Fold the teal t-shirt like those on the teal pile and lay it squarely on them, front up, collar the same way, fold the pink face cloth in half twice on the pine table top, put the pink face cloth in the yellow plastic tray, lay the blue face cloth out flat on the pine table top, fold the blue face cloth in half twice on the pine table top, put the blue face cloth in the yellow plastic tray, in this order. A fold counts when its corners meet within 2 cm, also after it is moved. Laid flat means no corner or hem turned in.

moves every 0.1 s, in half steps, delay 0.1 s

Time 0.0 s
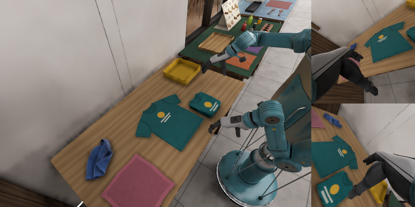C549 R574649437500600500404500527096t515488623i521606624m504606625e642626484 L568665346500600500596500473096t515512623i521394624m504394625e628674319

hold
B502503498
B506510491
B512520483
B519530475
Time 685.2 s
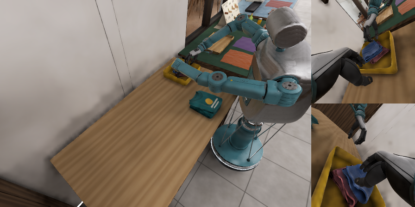C549 R557706544461590481419457460032t516523624i521570626m504570625e656638572 L529696499500599517499517401047t515484624i521422625m504422625e574649416

R483496463503484495500
R484498467503486495500
R484500469503488495500e469496491
R487502472501490496500e473500492
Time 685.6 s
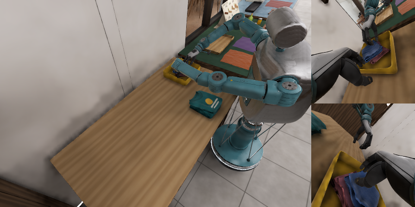C549 R553705537467592479423460450032t516523624i521570626m504570625e648635570 L529696499500599517499517401047t515484624i521422625m504422625e574649416

R490504476501490498500
R490504476503488497500
R490506476503488495500
R490508478503490495500
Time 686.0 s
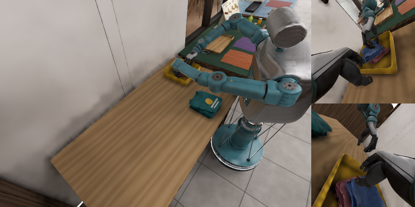C549 R551706531471593478426464443032t516523624i521570626m504570625e643634568 L529696499500599517499517401047t515484624i521422625m504422625e574650416

R493510479501492498500
R495508487502496500500
Re500506500
hold
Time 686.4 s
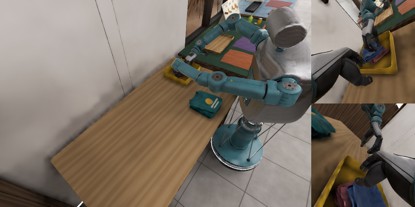C549 R550708528474594478428466439032t516523624i521570626m504570625e638634566 L529696499500599517499517401047t515484624i521422625m504422625e574649416

hold
hold
R500504502
R501508504
R501512504
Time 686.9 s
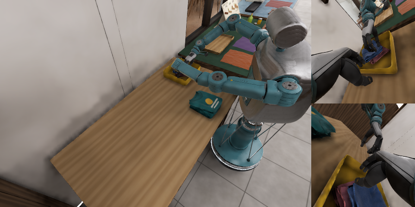C549 R550708528474594478428466439032t516523624i521570626m504570625e638635566 L529696499500599517499517401047t515484624i521422625m504422625e574649416

R500512502
R500512502
R500514502
R500514500
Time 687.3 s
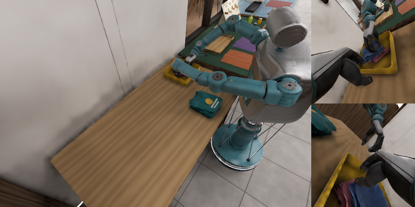C549 R550711528474594478428466439032t516523624i521570626m504570625e638637566 L529696499500599517499517401047t515484624i521422625m504422625e574649416

R502514500
R502514500498500500500
R502514500
R504514499499500502500
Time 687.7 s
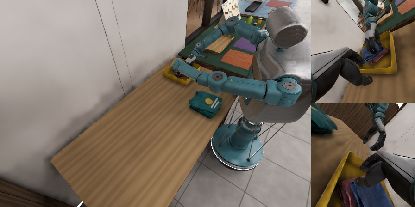C549 R550714529473594478428465440032t516523624i521570626m504570625e638639566 L529696499500599517499517401047t515484624i521422625m504422625e574649416

R504514499
hold
R500504500
Rt499500500
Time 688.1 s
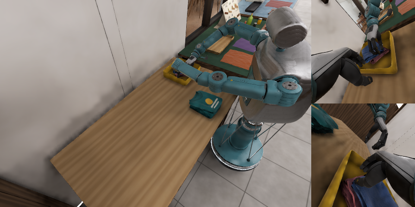C549 R551716528472593477429464440032t516524624i521570626m504570625e639642567 L529696499500599517499517401047t515484624i521422625m504422625e574649416

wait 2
R502500500
R504500499
R506500499
R506500499
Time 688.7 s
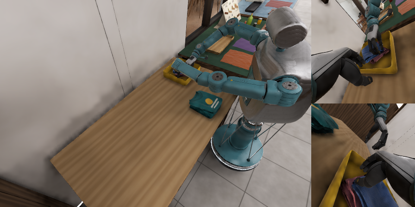C549 R551716528472593477429464440031t515524624i521570626m504570625e639642567 L529696499500599517499517401047t515484624i521422625m504422625e574649416

R506500499
R506500501t501499500
R504500501
R504500501
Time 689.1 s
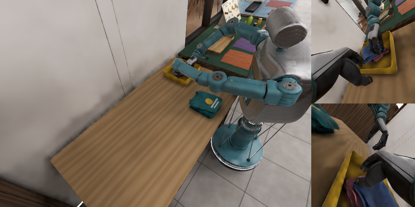C549 R553716528472593477429464440031t515524624i521570626m504570625e640642567 L529696499500599517499517401047t515484624i521422625m504422625e574649416

hold
R502500500
hold
hold
R500490500
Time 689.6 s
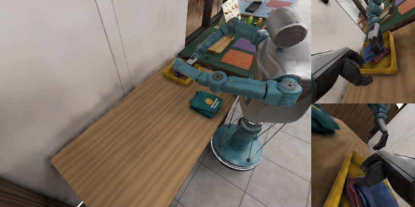C549 R553716528472593477429464440032t515523624i521570626m504570625e640642568 L529696499500599517499517401047t515484624i521422625m504422625e574649416

R500478500
R500474500
R500478500
R500482498500498498500
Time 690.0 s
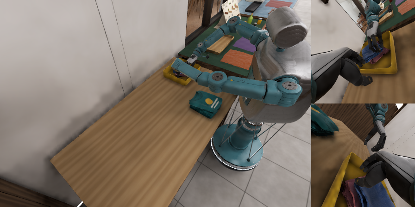C549 R553713528472593477429464440032t515523624i521570626m504570625e641639568 L529696499500599517499517401047t515484624i521422625m504422625e574649416

R500484498501498498500
R500488498502498500500
R500494498502498500500
R501496498501496498500
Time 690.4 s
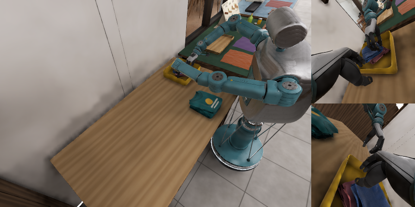C549 R553709528473594478429465439032t515523624i521570626m504570625e641636568 L529696499500599517499517401047t515484624i521422625m504422625e574649416

R503498495503496497500
R506500492503494497500
R508500492503492495500e493498498
R510502489505490495500e498496499
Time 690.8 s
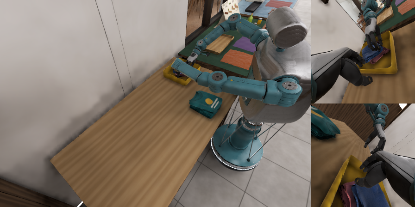C549 R554709527476595479430468436032t515523624i521570626m504570625e640634567 L529696499500599517499517401047t515484624i521422625m504422625e574649416

R510504489505490495500e495494497
R506502492503494495500e495494497
hold
hold
